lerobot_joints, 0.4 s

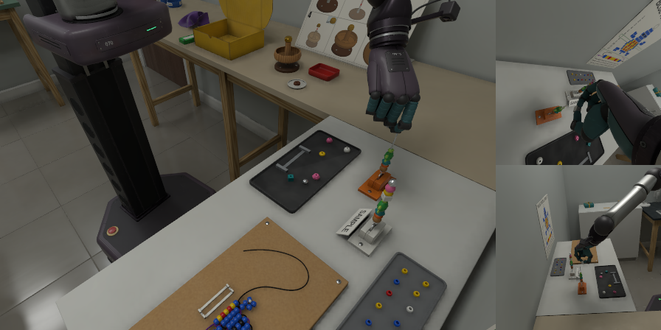R joints -9 72 29 45 -69 67 96, 755 140 154, -1 0 -100, 65 -76 0, 2, tips 18 34 106, 19 57 108, 7 44 63, -10 41 56, -22 42 51. Torso joints 768. Camera 842 -355 477, -48 55 -68, 78 63 -4
{"j1.pos": -9.0, "j2.pos": 71.8, "j3.pos": 28.7, "j4.pos": 44.9, "j5.pos": -69.1, "j6.pos": 67.3, "j7.pos": 95.5, "grip.pos": 2, "thumb_x.pos": 17.7, "thumb_y.pos": 34.0, "thumb_z.pos": 106.2, "index_x.pos": 19.1, "index_y.pos": 56.7, "index_z.pos": 108.2, "middle_x.pos": 6.5, "middle_y.pos": 44.4, "middle_z.pos": 62.6, "ring_x.pos": -9.6, "ring_y.pos": 41.3, "ring_z.pos": 56.3, "little_x.pos": -21.8, "little_y.pos": 41.9, "little_z.pos": 51.2, "t1.pos": 767.5}

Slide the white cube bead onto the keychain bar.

{"j1.pos": -10.4, "j2.pos": 74.7, "j3.pos": 28.7, "j4.pos": 38.3, "j5.pos": -68.9, "j6.pos": 67.5, "j7.pos": 91.3, "grip.pos": 0, "thumb_x.pos": 18.3, "thumb_y.pos": 38.3, "thumb_z.pos": 104.1, "index_x.pos": 19.7, "index_y.pos": 51.8, "index_z.pos": 105.4, "middle_x.pos": 6.5, "middle_y.pos": 44.4, "middle_z.pos": 62.5, "ring_x.pos": -10.6, "ring_y.pos": 43.1, "ring_z.pos": 55.6, "little_x.pos": -21.2, "little_y.pos": 41.0, "little_z.pos": 51.8, "t1.pos": 767.6}
